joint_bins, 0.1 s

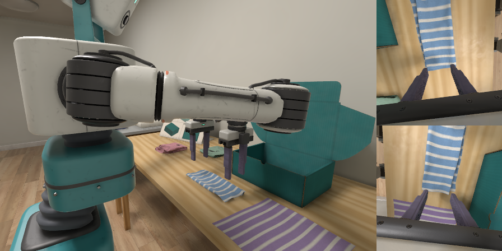R joints 83 24 -89 86 -96 87 -29, 498 -91 92, 0 0 -100, 100 3 0, 60. L joints 82 29 -88 90 -97 88 -28, 492 124 92, 0 0 -100, -100 -3 0, 60. Torso joints 375. Base. Camera 3 -558 405, 52 83 -20, 85 -53 0

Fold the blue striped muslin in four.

127 129 128 130 127 127 129 106 127 129 128 130 127 127 129 106 128 128 128 128
